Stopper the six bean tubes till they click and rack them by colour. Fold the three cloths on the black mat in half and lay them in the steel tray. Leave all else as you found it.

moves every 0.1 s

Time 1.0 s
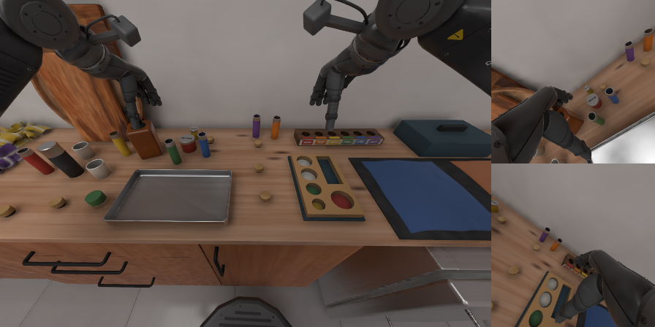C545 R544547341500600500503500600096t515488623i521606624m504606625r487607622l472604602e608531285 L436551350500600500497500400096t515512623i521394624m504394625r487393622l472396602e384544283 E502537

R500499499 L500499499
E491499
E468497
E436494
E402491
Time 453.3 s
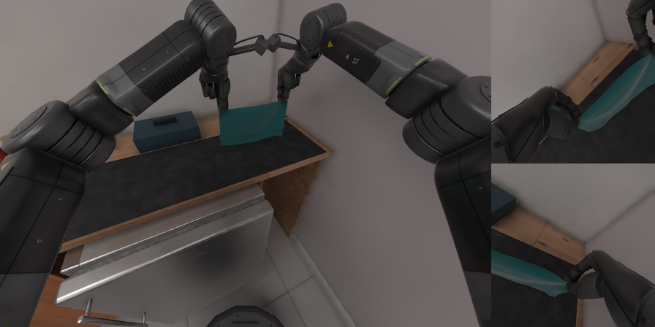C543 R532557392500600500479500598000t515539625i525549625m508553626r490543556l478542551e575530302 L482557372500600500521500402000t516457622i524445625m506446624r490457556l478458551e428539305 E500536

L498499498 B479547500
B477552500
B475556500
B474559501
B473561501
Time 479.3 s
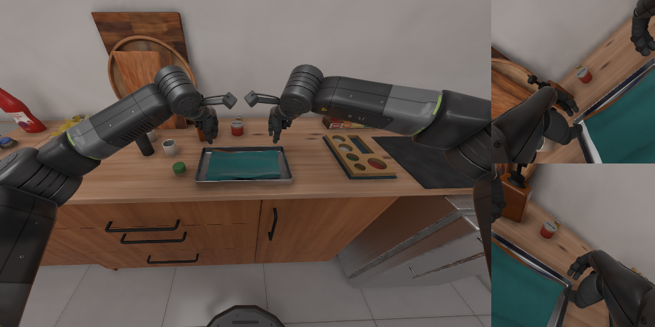C543 R524577368500600506497494600023t515528624i524566625m506565625r490540566l479539560e593534298 L471577366500600506494506400023t515472624i524434625m506434626r490460566l479460559e406556299 E500536

R500489498499500500500 L500489498
R501492498 L500492498
R501494498 L500494498499500500500
hold
R500498499
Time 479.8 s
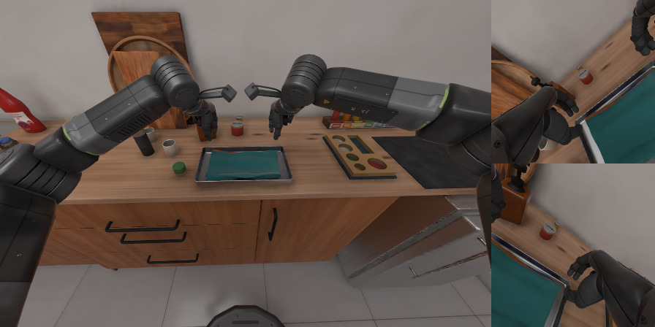C543 R524574368500600505497495600023t515528624i524566625m506565625r490540566l479539560e592532298 L471574366500600505494505400023t515472624i524434625m506434626r490460566l479460559e406555299 E500536

hold
hold
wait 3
R501498497t500494500i500505500m500506500 L500497497t500506500i500494500m500494499
R502496494t500488500i500511500m500512500 L498496495t500512500i500488500m500488499
R504493491t500484500i500516500m500516500 L496493491t500516500i500484500m500484500
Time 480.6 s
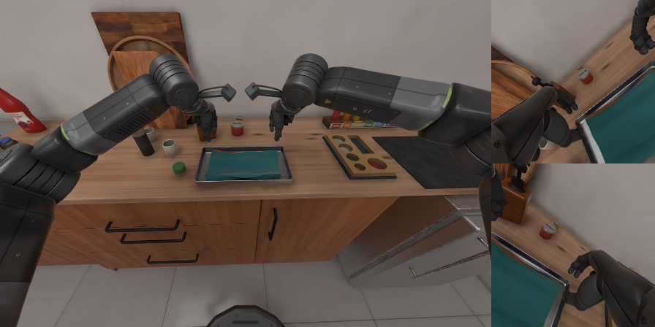C543 R524574366500600505498495600040t515519624i524574626m506574625r490540566l479539560e593532297 L471574365500600505494505400040t515481624i524425625m506425625r490460566l479460559e406554299 E500536

R506491488t500483500i500517500m500517500e507493493 L495492488t500517500i500483500m500483500
R507490485t500483500i500517500m500517500 L494490485t500518500i500483500m500483500
R508490484t500482500i500517500m500517500 L494490483t500518500i500483500m500483500
R508490483t500483499i500515499m500517500 L494490483t500517498i500484499m500483500
R508489483t500488498i500511498m500512500 L493489483t500511498m500488500
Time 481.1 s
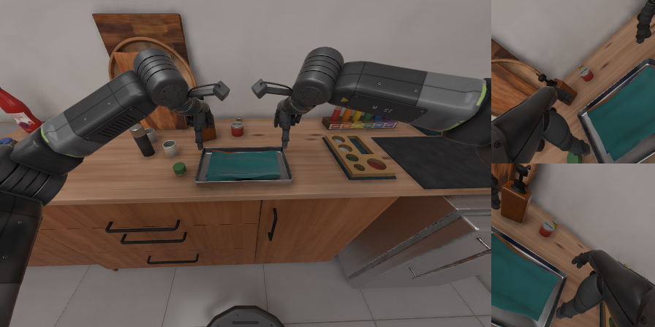C543 R528570360500600506498494600096t515491624i524602625m506602625r490540566l479539560e598530294 L468570358500600505494505400096t515508624i524397625m506397625r490460566l479460559e402553297 E500536

R508489483 L493488483t500506499i500495499
R508489483 L493489483
R508488483 L493489483
R508489483 L493489483
R508490483 L493489483e492492494
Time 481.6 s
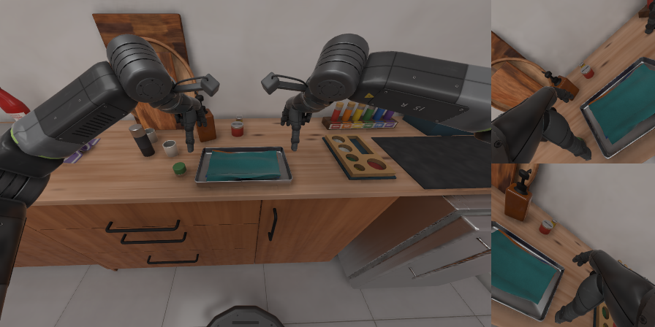C543 R532565352500600505498495600096t515488623i524606624m506606625r490540566l479539560e603528290 L465565350500600505494505400096t515512623i524394624m506394625r490460566l479460559e398552294 E500536

R508489483 L493489483
R508488483 L493489483
R508489483 L493489483
R508489483 L494489483
R508489483 L493489483
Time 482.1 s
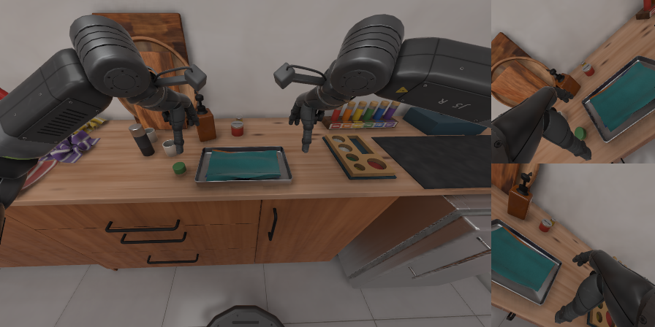C543 R536560344500600506498494600096t515488623i524606624m506606625r490540566l479539560e608526285 L461560343500600505494505400096t515512623i524394624m506394625r490460566l479460559e394549291 E500536

R508490484 L493490484
R507491485 L494491485
R506492487 L495492487
R504493489 L496493490
R503494493 L497494492
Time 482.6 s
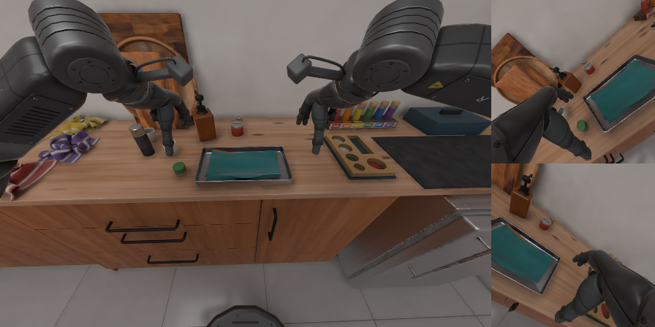C543 R539556339500600505498495600096t515488623i524606624m506606625r490540566l479539560e611525281 L459556337500600505494505400096t515512623i524394624m506394625r490460566l479460559e391547288 E500536

R502496495 L498496494
hold
R501498498
L500498499
hold
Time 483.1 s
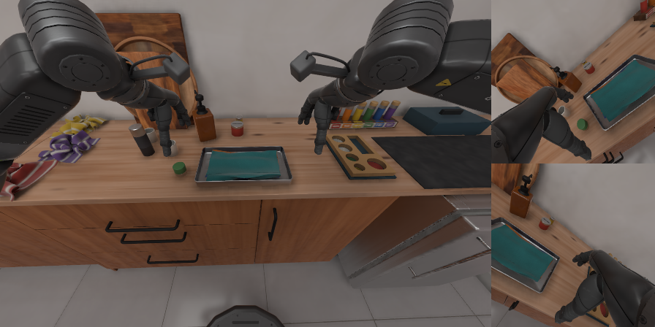C543 R539555338500600505498495600096t515488623i524606624m506606625r490540566l479539560e612525280 L458556336500600505494505400096t515512623i524394624m506394625r490460566l479460559e391547288 E500536

hold
hold
hold
hold
hold
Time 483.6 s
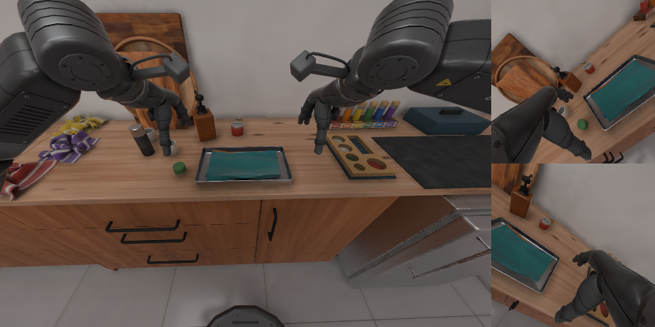C543 R539555338500600505498495600096t515488623i524606624m506606625r490540566l479539560e612525280 L458556336500600505494505400096t515512623i524394624m506394625r490460566l479460559e391547288 E500536

hold
hold
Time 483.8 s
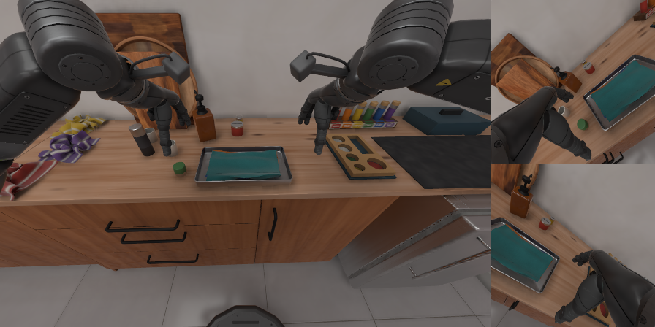C543 R539555338500600505498495600096t515488623i524606624m506606625r490540566l479539560e612525280 L458556336500600505494505400096t515512623i524394624m506394625r490460566l479460559e391547288 E500536

hold
hold
hold
hold
hold
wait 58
done
